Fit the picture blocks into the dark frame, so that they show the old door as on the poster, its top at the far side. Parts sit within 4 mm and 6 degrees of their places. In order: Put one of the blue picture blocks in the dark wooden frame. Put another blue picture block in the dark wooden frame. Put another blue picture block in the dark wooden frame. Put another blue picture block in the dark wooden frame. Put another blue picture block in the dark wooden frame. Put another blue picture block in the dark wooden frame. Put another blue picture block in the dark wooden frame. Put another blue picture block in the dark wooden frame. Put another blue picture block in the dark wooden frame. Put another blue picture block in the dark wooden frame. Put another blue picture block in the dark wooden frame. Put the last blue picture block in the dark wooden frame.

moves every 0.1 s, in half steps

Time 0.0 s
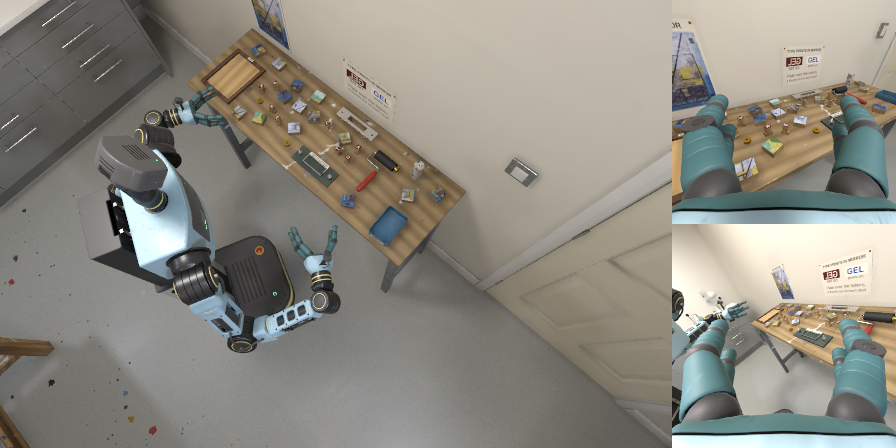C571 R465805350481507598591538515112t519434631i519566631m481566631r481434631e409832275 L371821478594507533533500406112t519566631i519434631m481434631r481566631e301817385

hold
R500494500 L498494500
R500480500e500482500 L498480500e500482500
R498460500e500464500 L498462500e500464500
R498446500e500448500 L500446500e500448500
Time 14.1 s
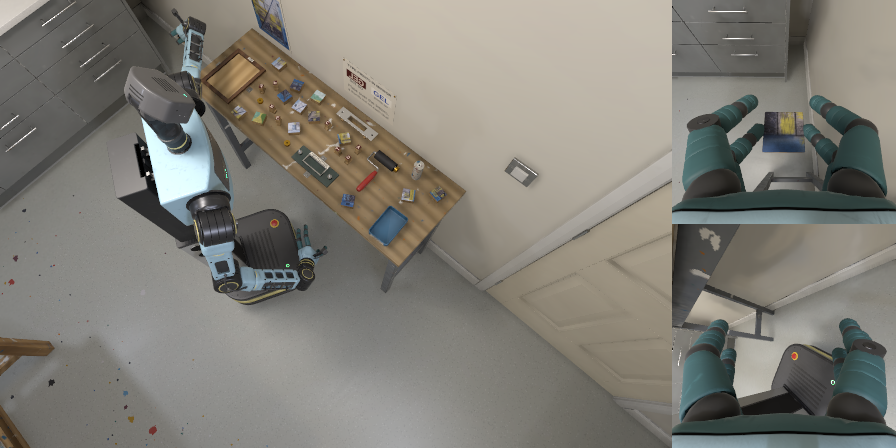C571 R453907374506554584555569452112t519434631i519566631m481566631r481434631e393827320 L310854597443563553568500573053t519534631i519465631m481470631r481530631e346815491

L502498500
hold
hold
L500498498
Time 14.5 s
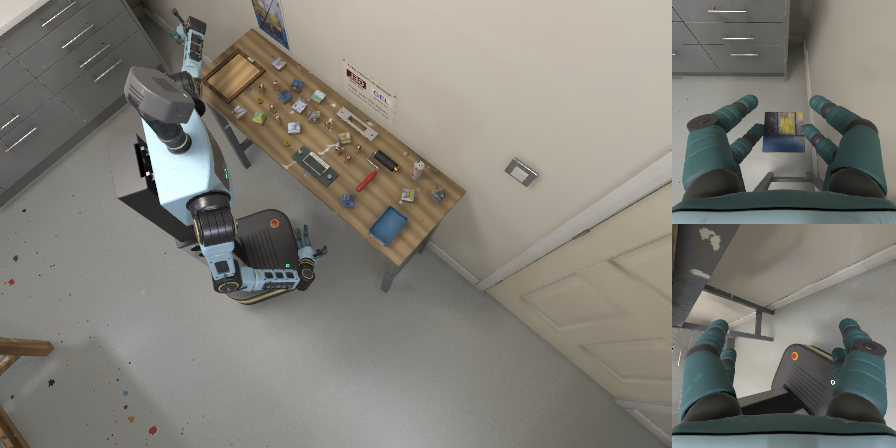C571 R453907374506554584555569452112t519434631i519566631m481566631r481434631e393827320 L311854597443563553568500573053t519534631i519465631m481470631r481530631e346815491

hold
hold
B501498500
B505491500
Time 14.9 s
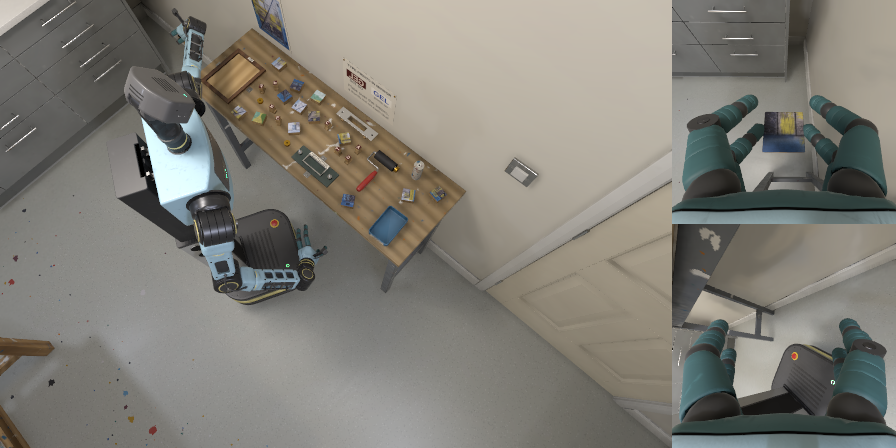C571 R453907374506554584555569452112t519434631i519566631m481566631r481434631e393827320 L311854597443563553568500573053t519534631i519465631m481470631r481530631e346815491

B510480500
B515469500
B520460500
B524452500
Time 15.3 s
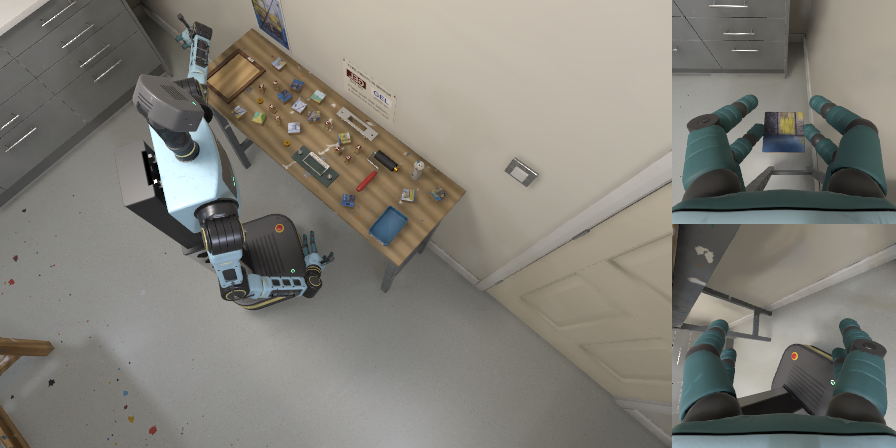C571 R461907365506554584555568452112t519434631i519566631m481566631r481434631e402827312 L319854588443563553568500573053t519534631i519465631m481470631r481530631e355815482

B528445501
B530440501
B531438501
B531437500
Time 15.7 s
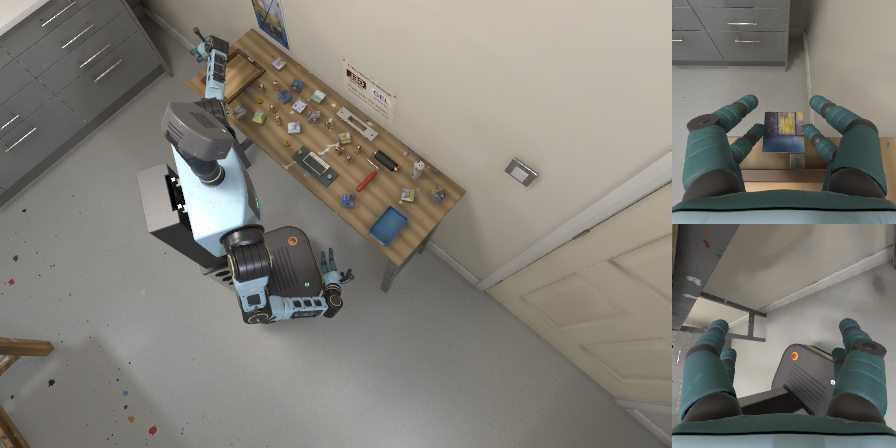C571 R481907347506554584555569452112t519434631i519566631m481566631r481434631e421827293 L338854570443563553568500573053t519534631i519465631m481470631r481530631e374815464

B531438500
B530440500
B527445500
B524452500
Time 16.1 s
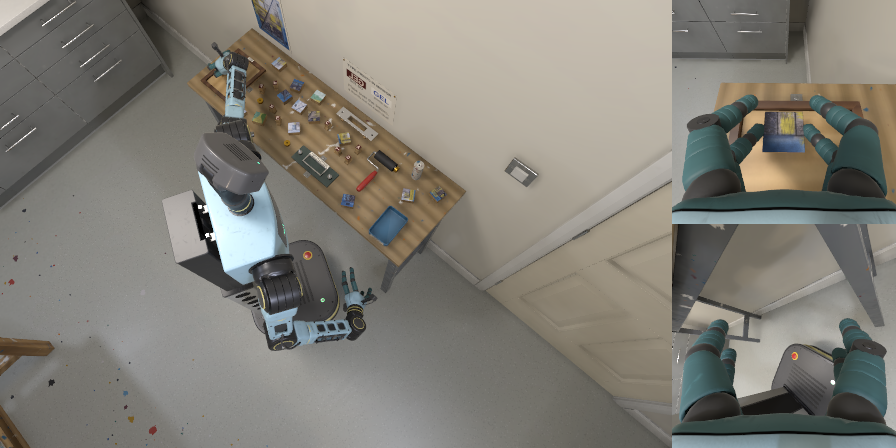C571 R500907328506554584555569452112t519434631i519566631m481566631r481434631e441827274 L358854550443563553568500573053t519534631i519465631m481470631r481530631e393815445

B520460500
B516469501
B510479501
B505490500
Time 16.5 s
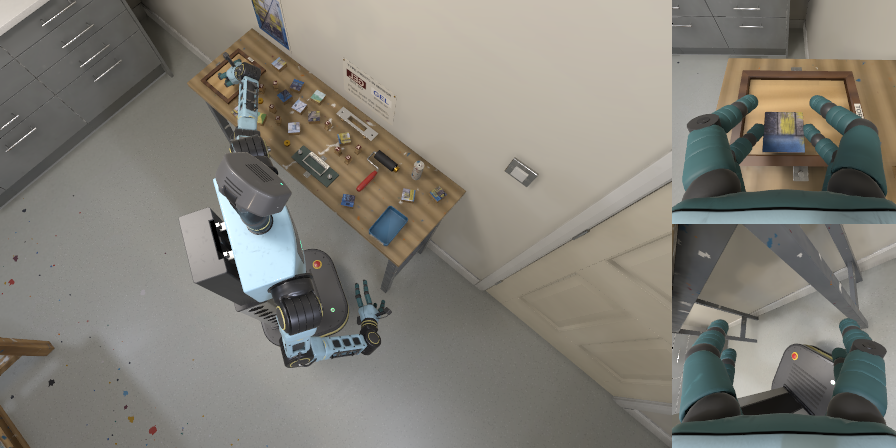C571 R512907317505554584555569453112t519434631i519566631m481566631r481434631e452827264 L369853539443562553568500574053t519534631i519465631m481470631r481530631e404815434

hold
L495504503498498500500
hold
hold
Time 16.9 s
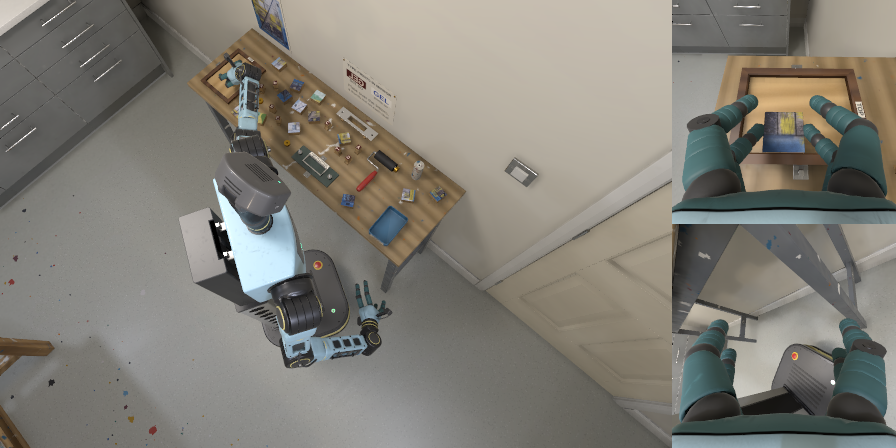C571 R511907317506554584555569452112t519434631i519566631m481566631r481434631e452827263 L369854540443563552567500574053t519534631i519465631m481470631r481530631e405814434

hold
hold
hold
hold
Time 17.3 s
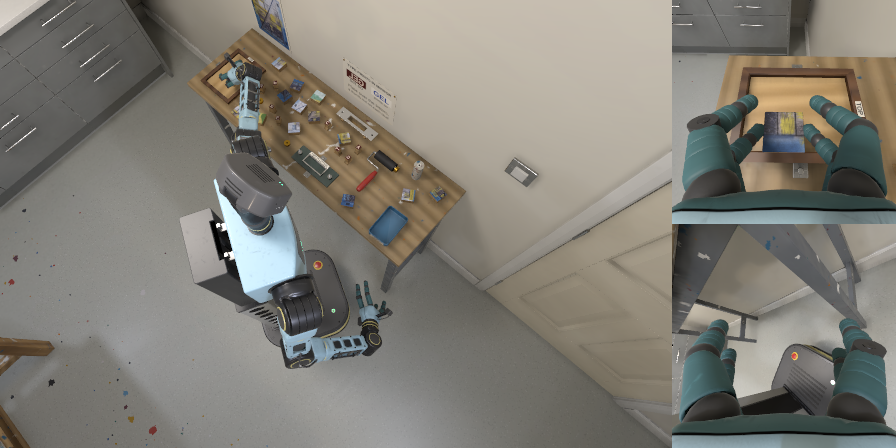C571 R512907317506554584555569452112t519434631i519566631m481566631r481434631e452827263 L369854539442563552567501574053t519534631i519465631m481470631r481530631e405814435

hold
hold
hold
L502500502
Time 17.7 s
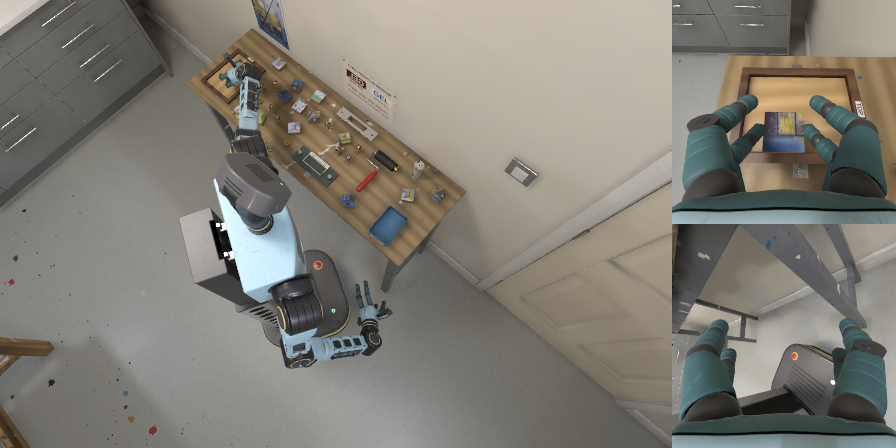C571 R512907317506554584555569452112t519434631i519566631m481566631r481434631e452827263 L369854539442563552567501574053t519534631i519465631m481470631r481530631e405814435

L503504507500502500500
L503508507
L502510502
L500508500
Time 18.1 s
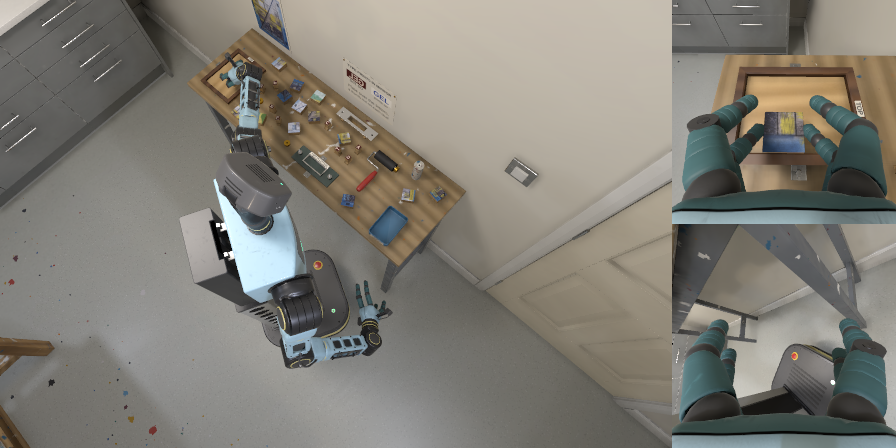C571 R512907317506554584555569452112t519434631i519566631m481566631r481434631e452827263 L369855541443563552568501574053t519534631i519465631m481470631r481530631e406814436

L500508498
hold
hold
hold
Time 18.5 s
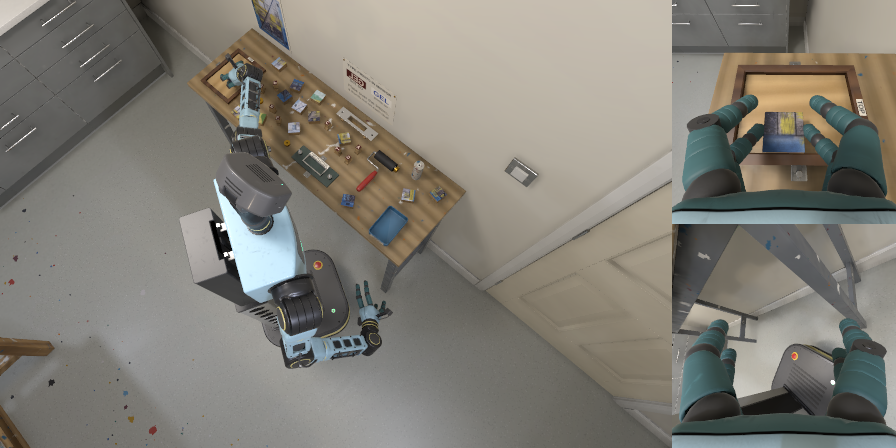C571 R512907317506554584555569452112t519434631i519566631m481566631r481434631e452827263 L369857541443563552568501573053t519534631i519465631m481470631r481530631e406814436

hold
hold
L498498498502500498500
hold
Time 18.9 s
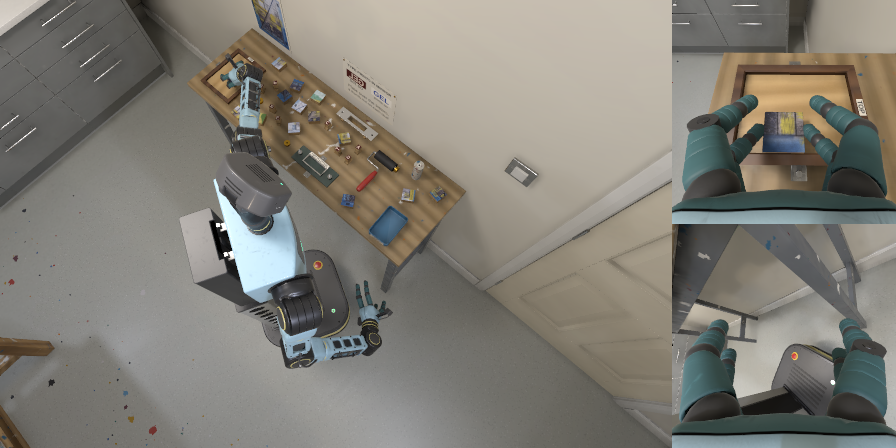C571 R512907317506554584555569452112t519434631i519566631m481566631r481434631e452827263 L369857541443563552568501573053t519534631i519465631m481470631r481530631e406814436

hold
hold
L498502498
L496508497
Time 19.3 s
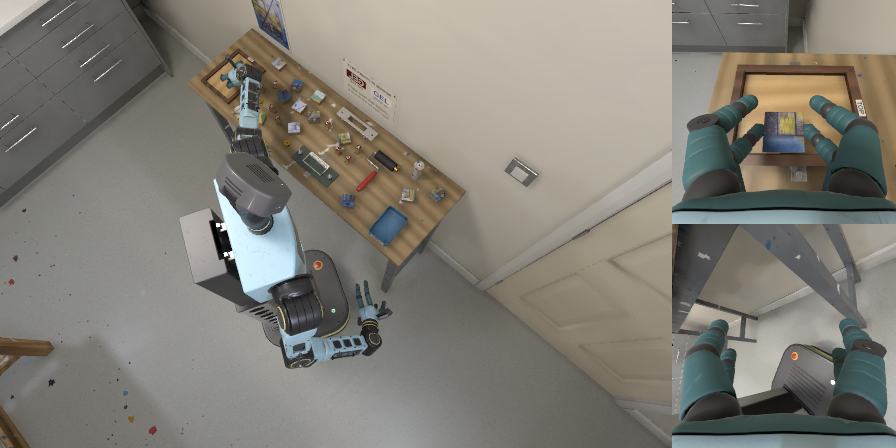C571 R512907317506554584555569452112t519434631i519566631m481566631r481434631e452827263 L369857541443563553568500573053t519534631i519465631m481470631r481530631e406814435

L496514497
L496520497
L499522496
L500524498
